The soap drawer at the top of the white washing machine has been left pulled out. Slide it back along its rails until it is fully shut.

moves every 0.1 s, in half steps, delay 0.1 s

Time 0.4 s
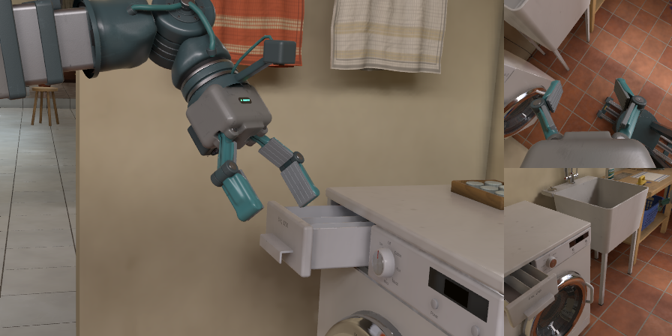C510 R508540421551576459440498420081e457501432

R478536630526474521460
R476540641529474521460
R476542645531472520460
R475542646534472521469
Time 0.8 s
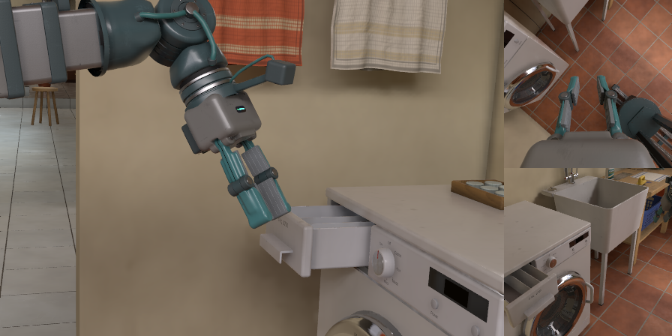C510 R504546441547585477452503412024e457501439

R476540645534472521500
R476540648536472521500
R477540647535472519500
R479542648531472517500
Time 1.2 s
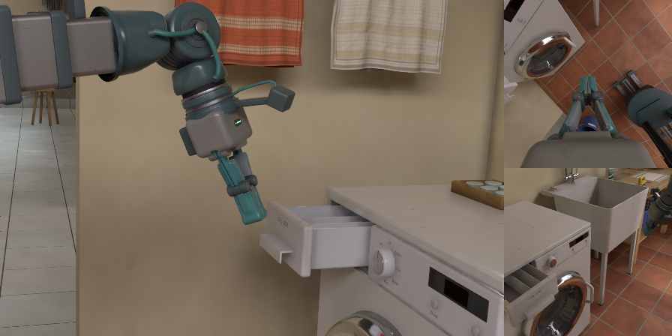C510 R501553464539592500465515408000e458503449

R480540647525472512500
R480542647520470508500
R483542645512472504500
R483540645504474499500
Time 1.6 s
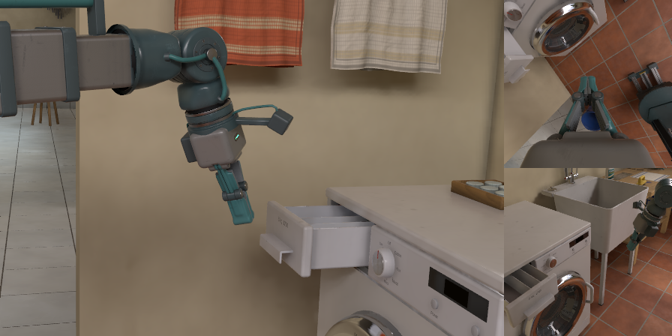C510 R497559488531593518478526406000e460507460

R485542644501476497500
R487540643497476495500
R490542643495476493500
R491542642494476495500
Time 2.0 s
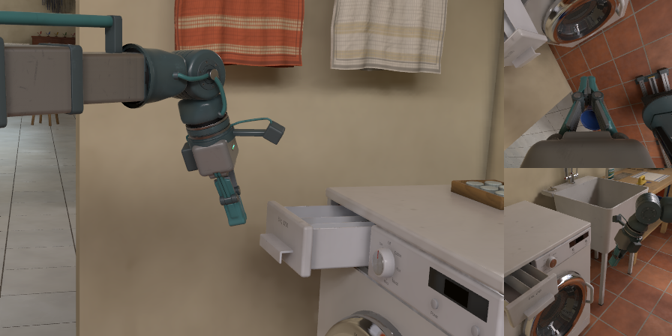C510 R495566511530593522492526404000e461513478

R492542644493478493500
R495542644493478493500
R500542644493478493500
R504542643493478493500
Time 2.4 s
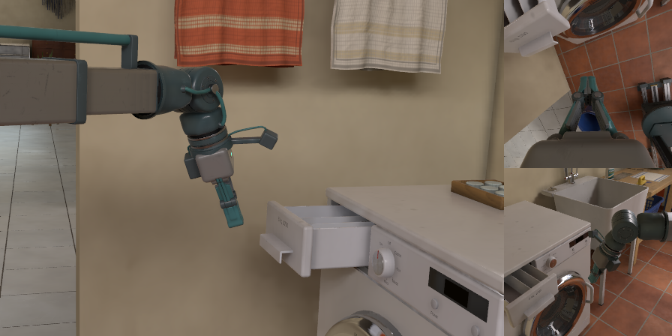C510 R494573534531593522505521402000e461519499

R513544642493478493500
R519544640492478491500
R528542629492480491500
R537538613493480493500
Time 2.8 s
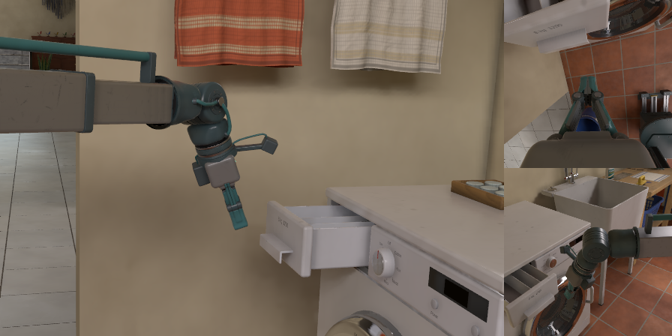C510 R497580557532592521518516403000e464525522

R543532587493482493500
R545522559494484495500
R535514534495488496500
R521506517
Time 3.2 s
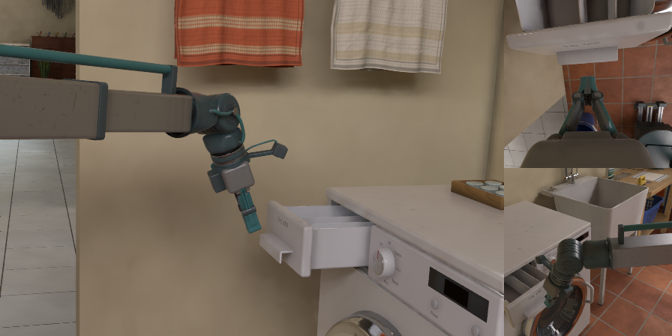C510 R503585571533592521528511405000e470530537

hold
hold
hold
R506500501
R522498507
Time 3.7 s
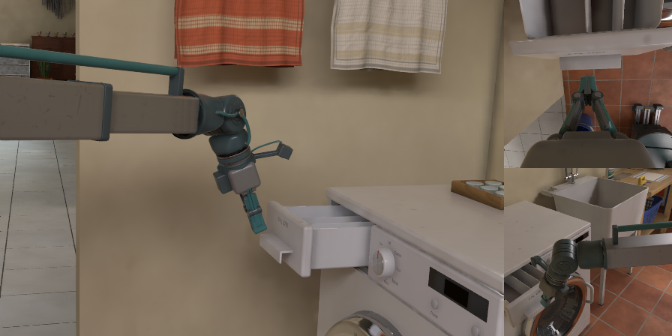C510 R505585572533592521530510405000e472531540

R543496514
R559496518
R565496521
R574498522
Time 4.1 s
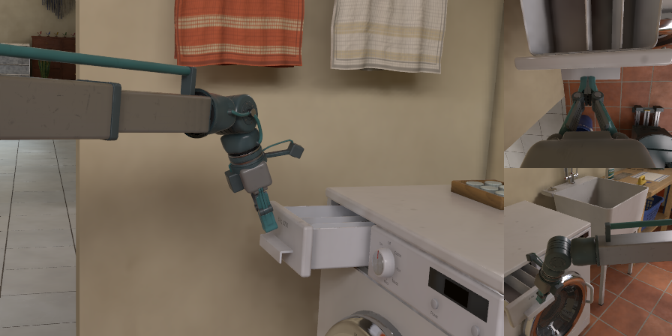C510 R512585574533592521530510405000e477531542

R583498525
R596498531
R605500532
R602500532
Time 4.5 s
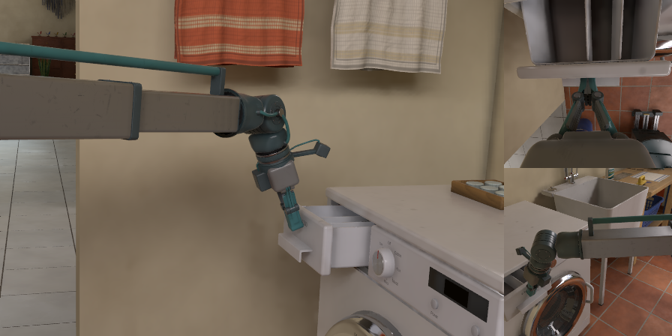C510 R525585578533592520530510405000e489530546

R591500530
R575500524
R560500520
R546500514
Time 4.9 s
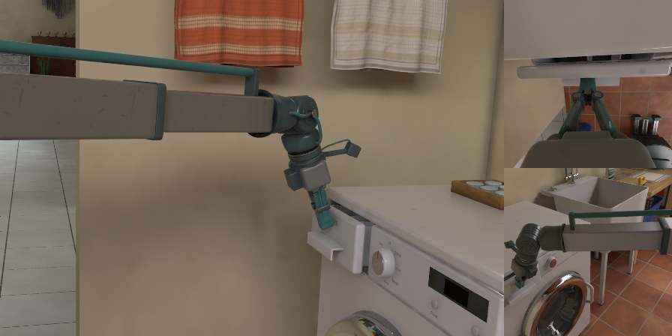C510 R539585583533592520530510405000e503531551

R540500512
R536500509
R533500509
R530500508
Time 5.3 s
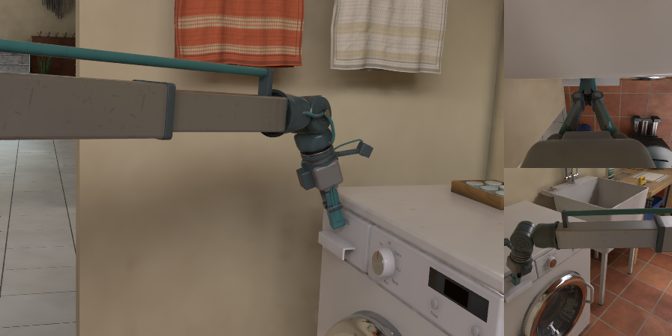C510 R544585584532592520530510405000e510531554

R526500509
hold
hold
R498498501
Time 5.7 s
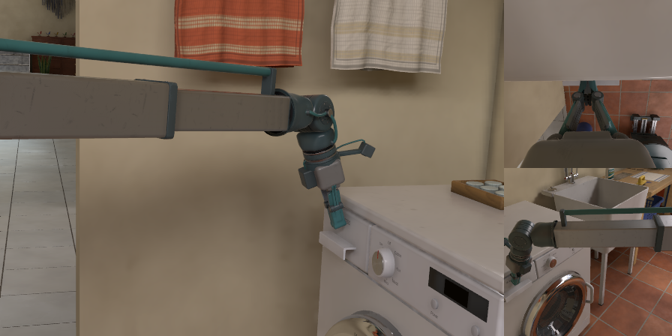C510 R544585584531593520530510405000e511530554

R470494492503500493540
R429482478503500493540
R394470466501500497540
R382456462501500497540
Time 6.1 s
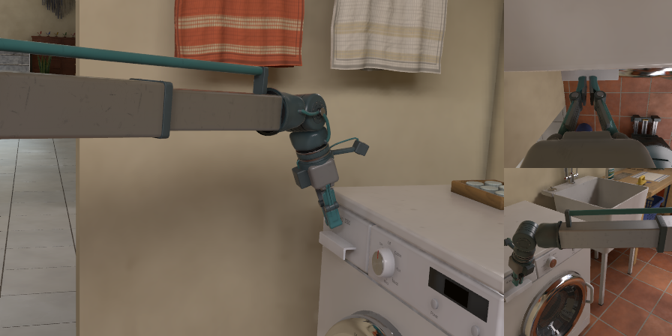C510 R539583583533592520530510405010e507530552

R391448466500500500540
R416448473500500500540
R438452480500500500540
R463470489500500500538
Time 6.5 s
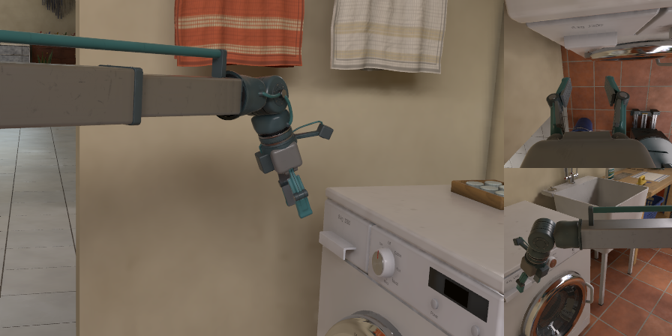C510 R523575577534592521530510405065e490523546

R482484495
hold
hold
hold
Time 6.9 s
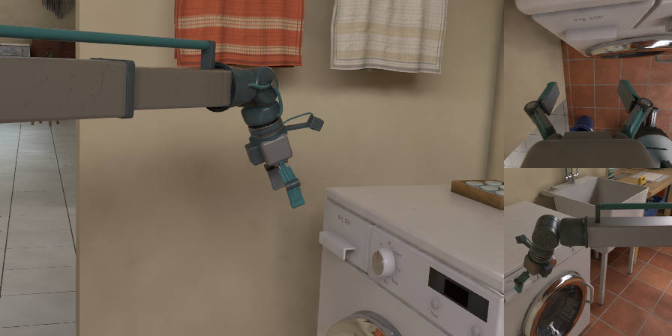C510 R519572577534592521530510405096e485520545

hold
hold
hold
hold
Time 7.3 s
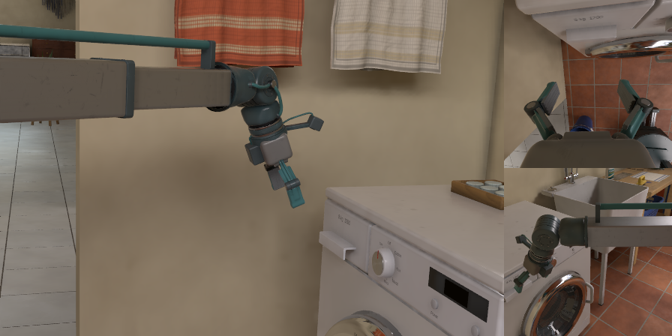C510 R519572577534592521530510405096e485519545

hold
hold
hold
hold
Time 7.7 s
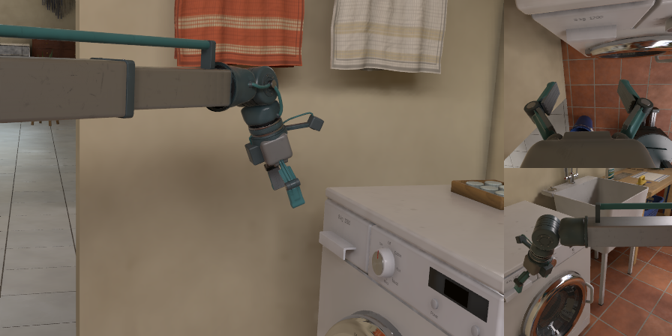C510 R519572577534592521530510405096e485519545

done
